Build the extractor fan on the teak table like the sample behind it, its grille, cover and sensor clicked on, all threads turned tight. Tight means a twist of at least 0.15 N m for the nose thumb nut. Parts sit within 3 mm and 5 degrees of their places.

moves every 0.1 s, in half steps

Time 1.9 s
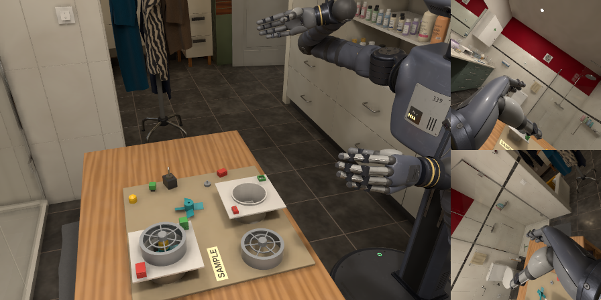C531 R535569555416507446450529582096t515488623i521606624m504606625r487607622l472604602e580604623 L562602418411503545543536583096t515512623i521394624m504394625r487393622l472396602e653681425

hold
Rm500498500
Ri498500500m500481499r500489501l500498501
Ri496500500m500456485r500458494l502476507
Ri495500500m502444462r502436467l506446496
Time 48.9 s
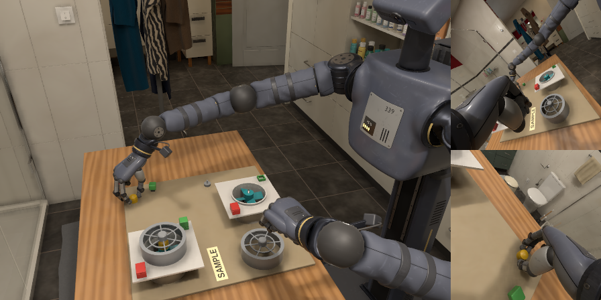C531 R428681487500600500420500439020t515527624i524562625m506562625r490540566l479539559e513628546 L528644411478588542540547421000t521456580i518454624m506456574r490460566l478461560e619640364

R504486501500498500500t502519495i499496498m500491497r500500497l501500497 L498522565513490506500
R510472498500492500500i499493498 L498528584516486509500
R529464498500480500500t501515496m499490496r500500497l501500497e497486533 L500532594517486511500
R549464495500470500500r500500497 L500532596517486513500
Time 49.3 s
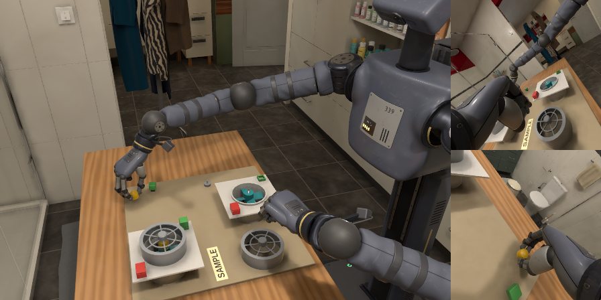C531 R429677487500600500423500436017t515531624i524563625m507562626r490540563l479539557e513626550 L528649425470583548543556429000t521456580i518454624m506456574r490460566l478461560e623648368

R561468493499466498500t501516496l500500498 L500534596517486513500
R567472491499464498500t501519494i498492497m500489495r500500497l500500498 L500536596517486513500e513546531
R569476490500464500500t502521493i498491497l500500498 L498538590517486513500e512546534
R569478490499466498500t502522493m500488495r500501497l500501498 L500542583517486513500
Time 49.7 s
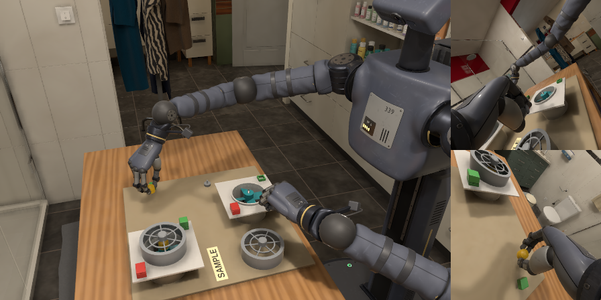C531 R445670485499600500445500416017t515530625i523563625m507561625r491540559l479539554e514626560 L527657449456571555544570444000t521456580i518454624m506456574r490460566l478461560e626658374

R569480490499466498500i499491497m499488495l500501498 L502540563512488510500
R569480490499464498500 L501536538509492507500
R569482490501464497500r499501499l500501499 L500528517
R571484489502464499500 L499520504
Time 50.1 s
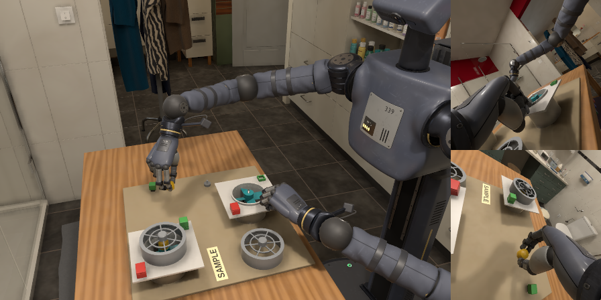C531 R460665482500600500470500405016t516531625i524563625m506561626r490541557l479541552e516626566 L528665459449564557543576452000t521456580i518454624m506456574r490460566l478461560e629667382

R571484489500466500500 L499512498501500502500
R569484490499466498500r500501499l500501499 L499508498
R569484490499464498500 L500506500
R569486490499464498500e500494506
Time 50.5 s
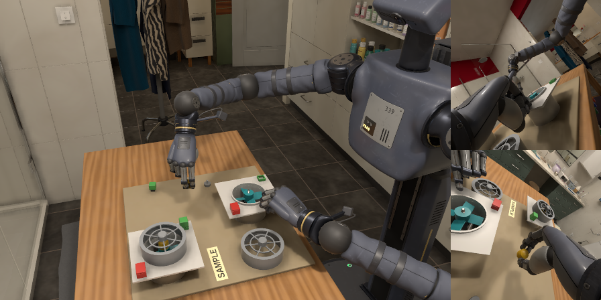C531 R476662480499600500496500400016t516531625i524563625m506561626r490542556l478542551e517627568 L527667459448564557543577453000t521456580i518454624m506456574r490460566l478461560e630668383

R569488490499466498500t501519494i499492498m500489495r500501499 L500504500i500498501
R569488490500466500500t501521492i498491497m499488494r500501500 Li500497501
R571490489500466500500t501519494i498492498m499489495
R571490489501464497500 Li499498501
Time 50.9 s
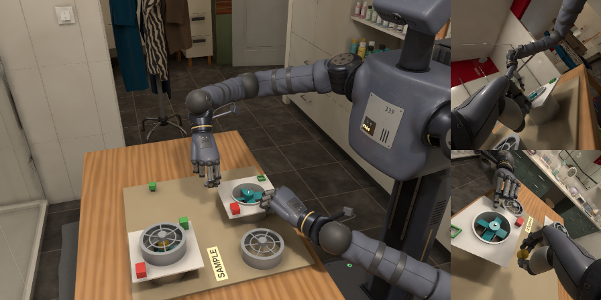C531 R491659477499600500523500403016t515530624i524563625m506561625r490543556l478542551e517627569 L527667459448564557543577453000t521456580i518453624m506456574r490460566l478461560e630668383

R571490489501464497500
R568492488500466500500t501521493i499490497m500488495
R569498490500466500500
R565502491499468498500
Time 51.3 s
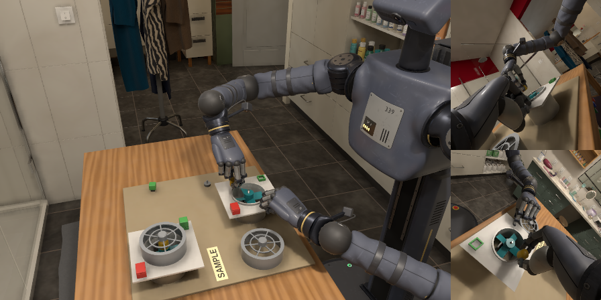C531 R505657475499600500545500411016t515530624i524563625m505561625r490543556l478542551e517628567 L527667459448564557543577453000t521456580i517451625m506456574r490460566l478461560e630668383

R550506492499474498500
R532510495500482500500t500518494i499493497m500490495 Li500501500
R516510498500490500500t500515495i499494498m500491496
hold
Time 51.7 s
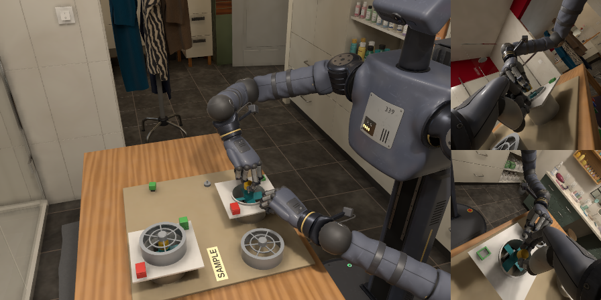C531 R515659473499600500560500420017t515530624i524562625m506561625r490543556l478542551e516630565 L527667459449564557543577453000t521456580i517451625m506456574r490460566l478461560e630668383

R500502500
Li500501500
hold
hold
R497502499
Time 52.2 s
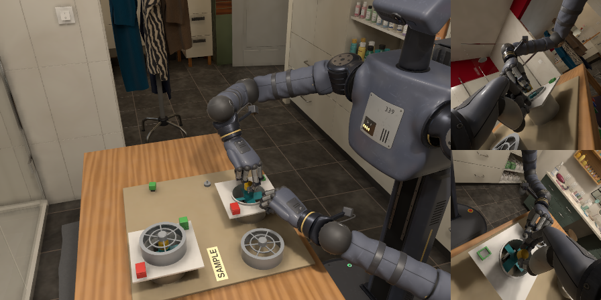C531 R515660473500600500560500420017t515530624i524562625m506561625r490543556l478542551e516630565 L527667459448564557543577453000t521456580i517451625m506456574r490460566l478461560e630668383

R499504498 Li500502499
R499506498
R500508500 Li500503499
R500510500 Li500502499
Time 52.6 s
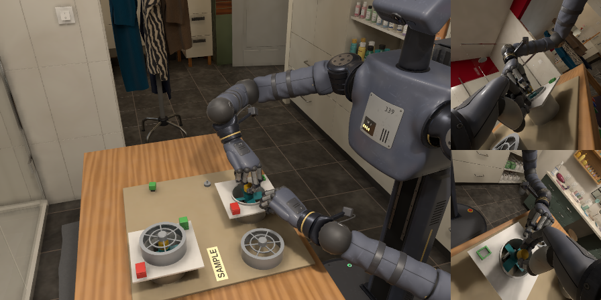C531 R515661473500600500560500420017t515530624i524562625m506561625r490543556l478542551e517630564 L527667459448564557543577453000t521456580i517451625m506456574r490460566l478461560e630668383

R500508500 Li501505499
R500506500e499494503 Li500503499
R500506500 Li501504499
hold
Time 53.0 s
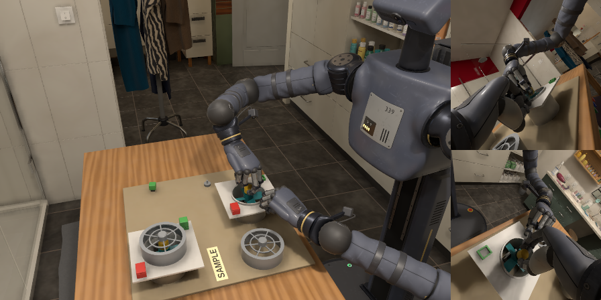C531 R515662473500600500560500420017t515530624i524562625m506561625r490543556l478542551e517630565 L527667459448564557543577453000t521456580i517452625m506456574r490460566l478461560e630668383

Li500502499
Rt500517495m500490496
Rt500520494i498492498m500489495
R500502500502508499500t501522493i498491497m500488495
R498502501502544499500
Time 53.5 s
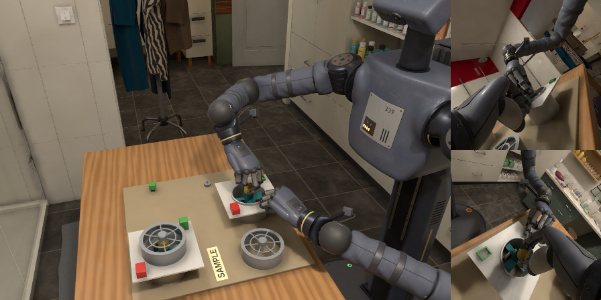C531 R515662473500600501555500416016t515530624i523562625m506561625r490543556l478542551e517630565 L527667459448564557543577453000t521456580i517453624m506456574r490460566l478461560e630668383

R498504501500582500500
R501504502500598500500
R501504502500598500500e516508532
R498504501500596500500
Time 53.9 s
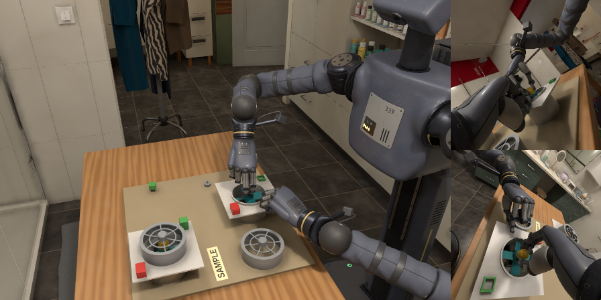C531 R515662473500600501487501401016t514530624i523562625m507561625r490543556l478542551e520630574 L527667459448564557543577453000t521456580i517453624m506456574r490460566l478461560e630668383

R501504502500596500500
R501504502500598500500
R500504500500604500500
R500504500500610500500
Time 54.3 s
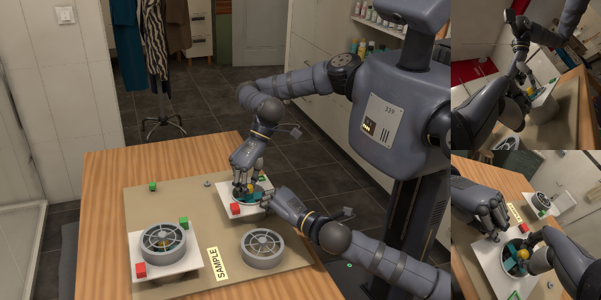C531 R515662473501600500422500437016t514530624i523562625m507561625r490543556l478542551e519634568 L527667459448564557543577453000t521456580i517453624m506456574r490460566l478461560e630668383

R500504500500612500500e484524397 Li499500500
R502504499502606499500e478490393
R503504497502592499500e465420409 Li499498501
R501504497503582501500e461366423 Li500499500
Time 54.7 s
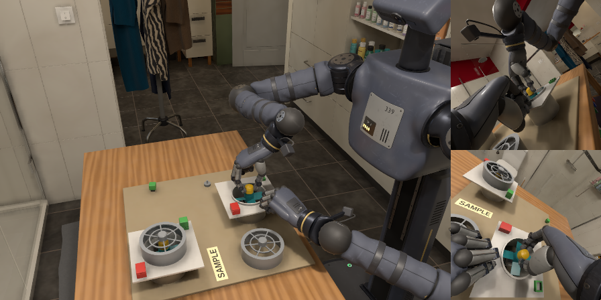C531 R515663473500600499400500507016t513530624i523562625m507562625r490543556l478542551e513629548 L527667459448564557543577453000t521456580i517451625m506456574r490460566l478461560e630668383

R498504501502588499500t504521493i499493498m499487494e476358422
R498504501502600499500e492380414 L500502500i500501499
R498502501502604499500e507412419 Li500503499e501502502
R498502501502596499500e511444436 Li500502500
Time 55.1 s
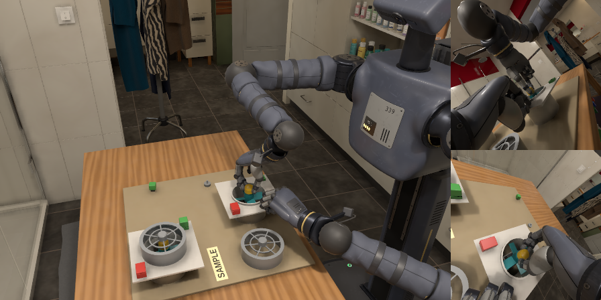C531 R515663473499600500430500572016t514530624i524562625m506561625r490543556l478542551e511603531 L528667459448564557543577453000t521456580i517450625m506456574r490460566l478461560e630668383

R498502501502570499500e509466461
R500502500502532499500
Li500503499
R501502502499502498500
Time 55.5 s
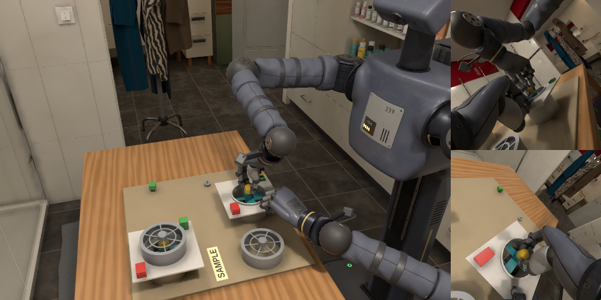C531 R515662473500600500448500585016t514530624i524562625m506561625r490543556l478542551e512599526 L528667459448564557543577453000t521456580i517451625m506456574r490460566l478461560e630668383

hold
Li500503499
Rt502511497i499496499m500493497e501492497
R498504501500498500500t499500500i500499500m500499500
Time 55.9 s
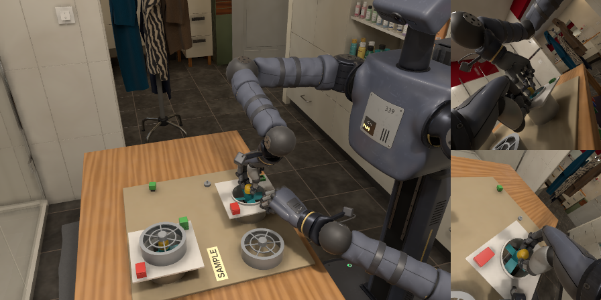C531 R515662473500600500448500586017t515530624i524562625m506561625r490543556l478542551e512598526 L528667459448564557543577453000t521456580i517451625m506456574r490460566l478461560e630668383

R498502501500474500500t500499500i500502500m500502500e501480508 Li500503499
R500500500500432500500t500498500i500503500m500503500
R500498500500402500500t500497500i500504500m500504500e497468546
R500496500500392500500t500496500i500505500m500506500r500499502l500499501 Li501504499
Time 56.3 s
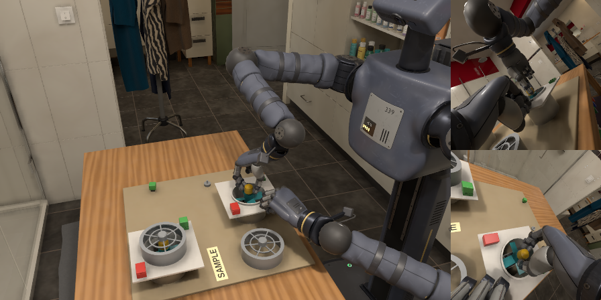C531 R515662473500600500411500546024t514526625i524566625m506565625r490543556l478542551e512593532 L527667459448564557543577453000t521456580i517452625m506456574r490460566l478461560e630668383

R500496500500390500500m500505500r500500504l501498505e498472582
R501498502500392500500r500499503l500498504
R501498502500392500500r500498506l501498504e506490606
R501500502500390500500r500498505l500499504
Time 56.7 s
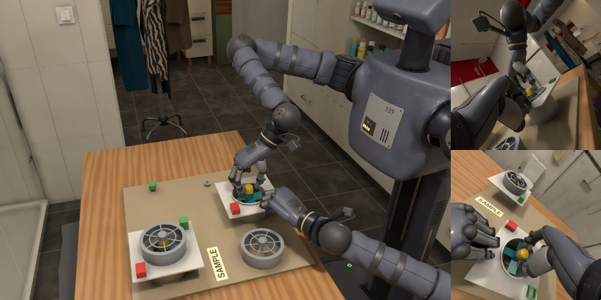C531 R515662473500600501406501465030t515524625i524569625m506569625r490541561l478539555e512589552 L527667459448564557543577453000t521456580i518452625m506456574r490460566l478461560e630668383

R498500501498394501500t500501500r500500504e520502603
R498500501497404499500r500500502l500501503
R498500501499412498500r500500502l501500502 Li500503499
R496498501499424498500
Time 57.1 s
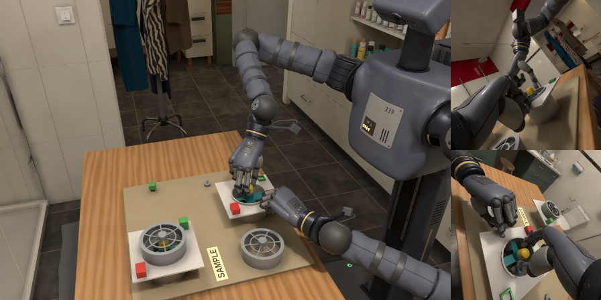C531 R515662474500600501453501412029t515525625i524569625m506569625r490541565l479539559e517589570 L527667459448564557543577453000t521456580i517452625m506456574r490460566l478461560e630668383

R496498499499436498500e511482517
R497500499499442498500
R497500499498442501500
R496500499498442501500e495538508
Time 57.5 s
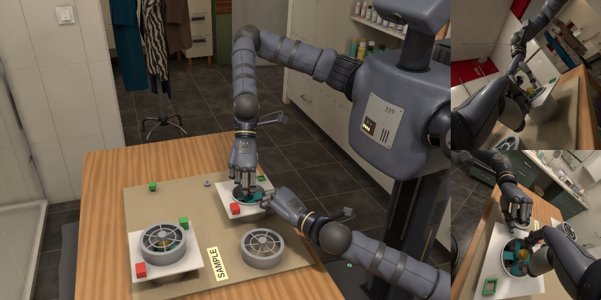C531 R515662473500600500496500400029t515525625i524569625m506569625r490541566l479539560e518587572 L528667459448564557543577453000t521456580i517452625m506456574r490460566l478461560e630668383

R496500501500440500500
R499502503500440500500 Li500504499
R501500497500430500500
R501500497500416500500
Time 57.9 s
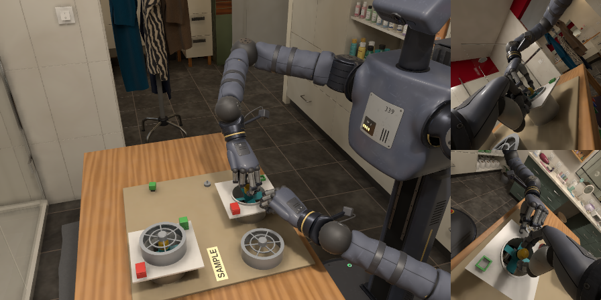C531 R515662473500600501545500411029t515525625i524569625m506569625r490541566l479539560e515598571 L527667459448564557543577453000t521456580i517452625m506456574r490460566l478461560e630668383

R499500498500408500500e479530437
R499500498500400500500
R499500498500392500500e482518409
R500500500500390500500
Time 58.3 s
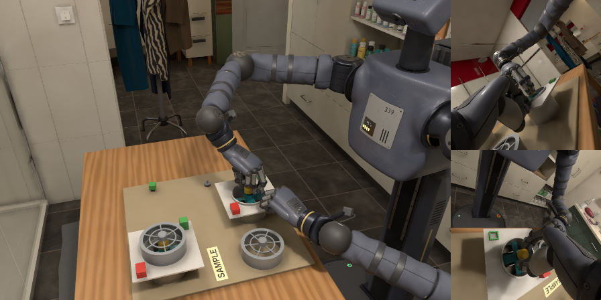C531 R515662473500600500595500468029t515525625i524569625m506569625r490541566l479539560e511604555 L527667459448564557543577453000t521456580i517452625m506456574r490460566l478461560e630668383

R500502500500398500500e494502407
R499502498501418502500
R499500498501442502500
R500500500503472501500
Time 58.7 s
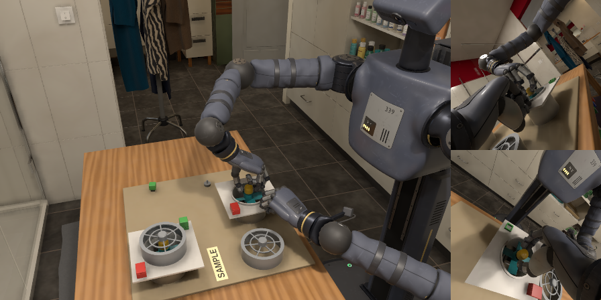C531 R515662473501600499598499522029t515525625i524569625m506569625r490541566l479539560e510604539 L527667459448564557543577453000t521456580i517452625m506456574r490460566l478461560e630668383

Li500505498
hold
hold
Rt500506500i500496500m500496500
R499502498
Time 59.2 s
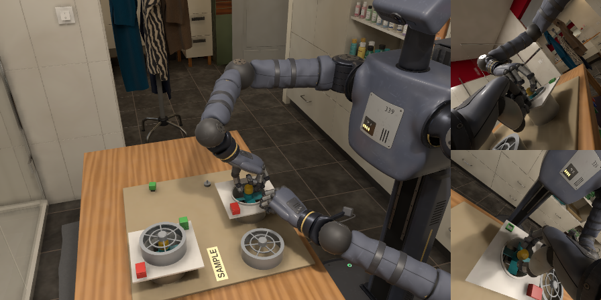C531 R515662473500600500597500523028t515526625i524568625m506569625r490541566l479539560e510604538 L527667459448564557543577453000t521456580i517452624m506456574r490460566l478461560e630668383

R499502498500502500500t500506500m500496500
R500500500t500505499i500496500m500495500
Rt500500499i500496500
R500500500500508500500t500502499i500501500m501500500
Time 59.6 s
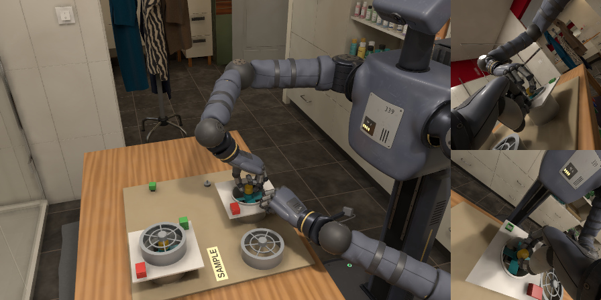C531 R515662473500600500598500522019t515530625i524564625m506564626r490541566l479539560e510604538 L527667459448564557543577453000t521456580i517452624m506456574r490460566l478461560e630668383

R500502500498544501500t501510497i499498499m500497498r500500499l500500499e498494537
R498504501498584501500t502519495i499495498m500494497r500500497l500500497 Li501505498
R499502503500606500500t503522493i498490497m499491496
R501500502500610500500m499491496r500500497e511492600
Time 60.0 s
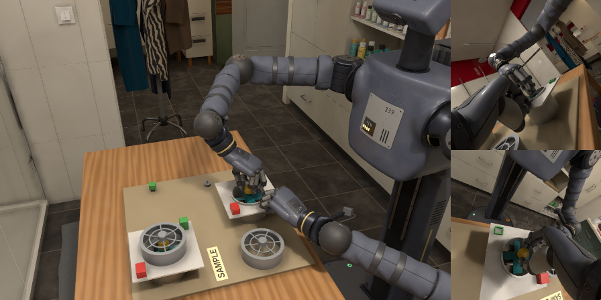C531 R514663473500600501595501468017t514533624i524565625m506564625r490541563l479539557e510604551 L527667459448564557543577453000t521456580i517452624m506456574r490460566l478461560e630668383

R503500501500610500500m499490496r500500497l501501497
R502500499498606501500i499489497e521474588
R502500499498594501500r500500497e521460565
R500500500498582501500m500491497r500500497l500500498e519448542
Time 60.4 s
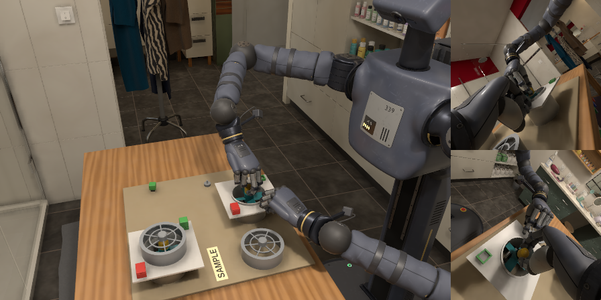C531 R515663473499600501552501414016t514533624i524564625m506563625r490541561l479540555e515598569 L527667459448564557543577453000t521456580i517453624m506456574r490460566l478461560e630668384

R499500498500576500500 Li501505497
R501500497500568500500i498490497r500501497l500500498e513444508 Li501506497
R502500499499560498500
R500502500499558498500e504486501 Li500503499
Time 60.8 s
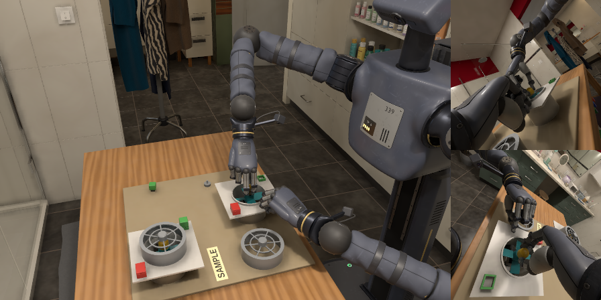C531 R515663473500600501494501400016t514533624i524564625m506563625r491541557l479540552e518587572 L527667459448564557543577453000t521456580i517453624m506456574r490460566l478461560e630668383

R502502499500560500500r499501499l500501499e496526508 Li501509497
R500500500500570500500 Li501506498
R497502499500578500500 Li502509496
R499500496501586502500 Li502511495
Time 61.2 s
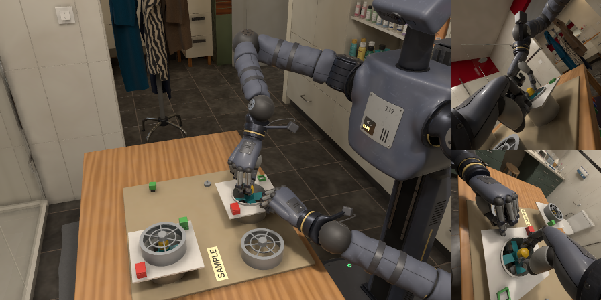C531 R515663473501600500446500416016t514533624i524564625m506563625r490542556l478541551e516591571 L527667459448564557543577453000t521456580i518454624m506456574r490460566l478461560e630668383

R499500496501596502500 Li502510495
R499502496500604500500e477502406 Li501510495
R497502499500608500500 Li501511495
R497502499502610499500e489506383 Li502513494
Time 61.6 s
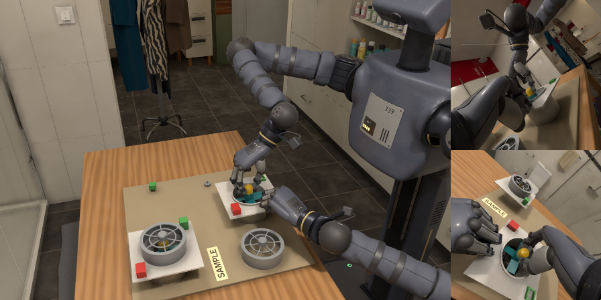C531 R515663473500600499403500476016t514533624i524564625m506563625r490542556l478541551e512593553 L527666459448564557543577453000t521456580i518456623m506456574r490460566l478461560e630668383

R499502498502612499500e497502386
R499502498504610499500e511472390 Li502510495
R500502500504610499500e525442398 Li502509495
R498502501503602501500e524458419 Li502508496
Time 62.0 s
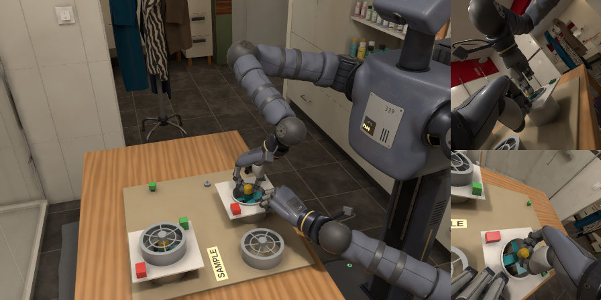C531 R515663473500600499417501556016t514533624i524564625m506563625r490542556l478541551e513587530 L527666459448564557543577453000t521456580i518456623m506456574r490460566l478461560e630668383

R497500499502582499500 Li502510495
R498500501501556497500
R501502502501526497500
R500502500
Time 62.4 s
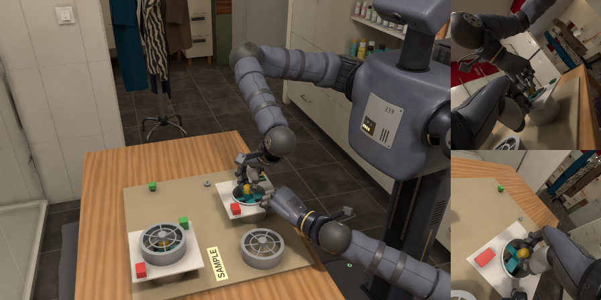C531 R515663473500600500448500585016t514533624i524564625m506563625r490542556l478541551e514587523 L527666459448564557543577453000t521456580i518457623m506456574r490460566l478461560e630668383

hold
hold
Rt502511497i499494498m500495498
R498502501500492500500t500501500i500499500m500499500
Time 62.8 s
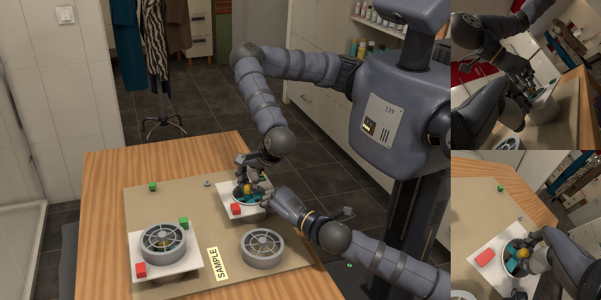C531 R515663473500600500447500585017t514532624i524564625m506563625r490542556l478541551e514587523 L527666459448564557543577453000t521456580i518457623m506456574r490460566l478461560e630668383

R500500500500454500500t500499500i500501500m500501500e501482515
R501498502500414500500t500498500i500503500m500503500
R501498502500396500500t500497500i500504500m500505500
R499500503500392500500i500504500e496476572
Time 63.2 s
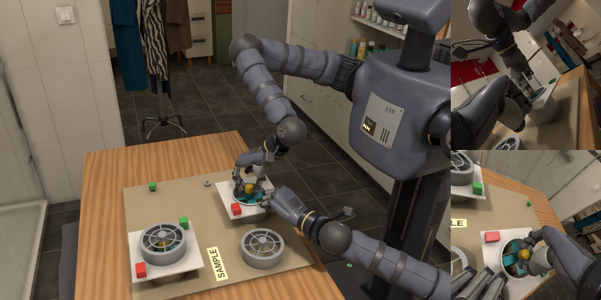C531 R515662473500600500407500536024t515528625i524568625m506567625r490542556l478541551e514583530 L527666459448564557543577453000t521456580i518458622m506456574r490460566l478461560e630668383

R498500501500390500500t500498499i500501500
R500500500500390500500e500486600
R501500502498392501500t499500499
R498498501497392499500e512502610
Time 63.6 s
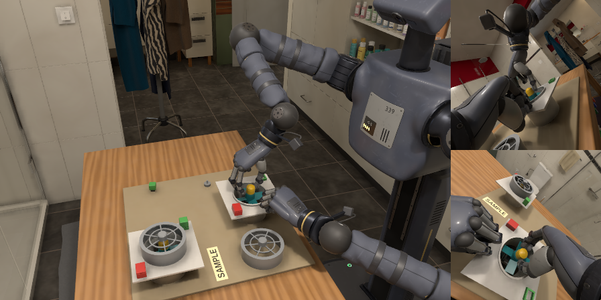C531 R515663473500600501411500455027t514526624i524568625m506569625r490542556l478541551e514580551 L528666459448564557543577453000t521456580i519460621m506456574r490460566l478461560e630668383

R498500501499396498500 Li501506497
R498500501499402498500t500499500i500501500r500499504l500499504e520492574 Li501505498
R497500499497422499500t501498501l500499503 Li501504498
R497498499497442499500e517466511
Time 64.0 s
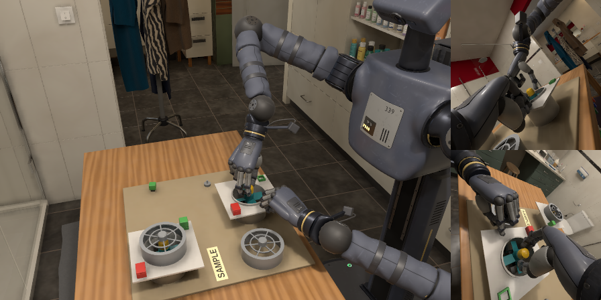C531 R516663473500600501457501410028t514525624i524569625m506569625r490541560l478540554e518579567 L528666459448564557543577453000t521456580i518457623m506456574r490460566l478461560e630668383

R497498499500454500500r500500502l500500502 Li501507496
R495498498500458500500r500500502 Li501507496
R496500499500458500500e499502504 Lt500499500i500505497
R496500499498454501500m500501500r500500502l501500502e488550526 Li495502498
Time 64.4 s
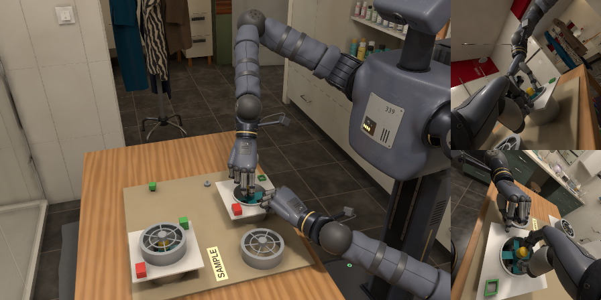C531 R515662473500600501485501401029t515524624i524569625m506569625r490541562l478540556e520573566 L528666458448564557543577453000t520457581i523459622m506456574r490460566l478461560e630668383

R498502501500450500500r500500502e481582535 Li496502498
R498500501500450500500r500500502e482588526 Li498503499
R500500500500448500500r500500502l500500502e484582514
R500500500500438500500r500500502e483584495 Li500505498
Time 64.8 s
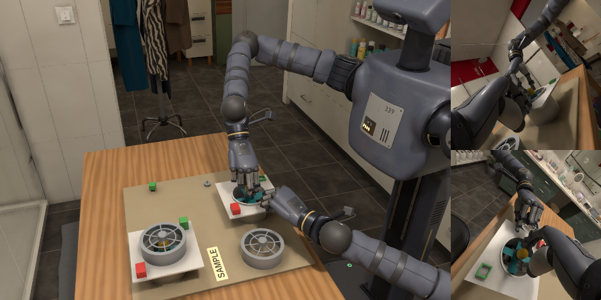C531 R515662473500600501528501404030t515524624i524569625m506569625r490541564l478540558e516591571 L528666459448564557543577453000t521456580i518456623m506456574r490460566l478461560e630668383

R498502501500418500500e480584469 Li499502498
R497502499500400500500
R499500496500392500500r500499501l501499501 Li499504498
R499500496500390500500e481518405 Li499503499
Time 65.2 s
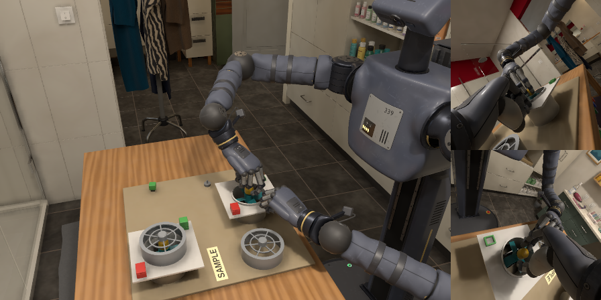C531 R515662473500600500586500449030t515524624i524569625m506569625r490540566l479539559e512605560 L527667459449564557543577453000t521456580i518455623m506456574r490460566l478461560e630668383

R501500497500390500500 Li499504499
R500500500500398500500e494492402 Li500506498
R498502501503418501500 Li500507497
R497500499503444503500e502486446 Li499504498
